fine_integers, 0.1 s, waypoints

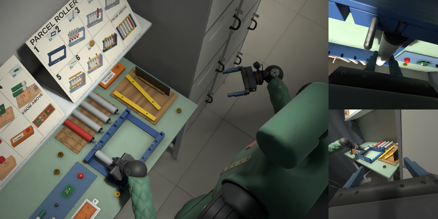R 422 -385 198, 64 75 -19, 76 -65 -2, 110. L 583 212 51, 66 8 -75, -11 99 0, 31. Base. Camera 129 505 1742, 25 -35 -90, -75 -66 5
42211,-38517,19762,-18946,-8532,-15524,11000,58348,21174,5115,-1335,24127,570,3119,0,0,0

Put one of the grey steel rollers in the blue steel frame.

42202,-38466,19763,-18896,-8617,-15462,11000,58312,21185,4838,-1252,24176,548,44,28,-10,2
